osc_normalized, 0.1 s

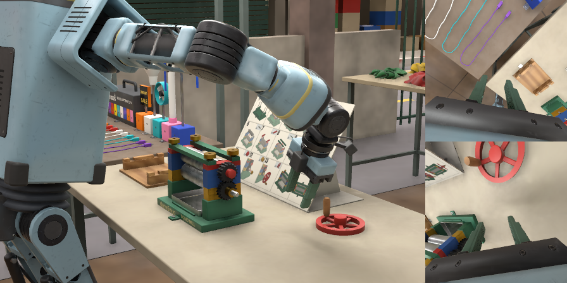R 296 -563 103, 2 38 -92, -22 -90 -38, 50. L 400 361 319, 0 0 -100, 26 -96 0, 38. Base. Camera -761 -1410 544, 67 71 -23, 73 -69 -2

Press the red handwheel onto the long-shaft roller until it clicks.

[0.047, -0.011, -0.006, -0.047, -0.068, 0.081, 0.09, 0.000, 0.000, 0.000, 0.000, 0.000, 0.000, 0.31, 0.000, 0.000, 0.000]
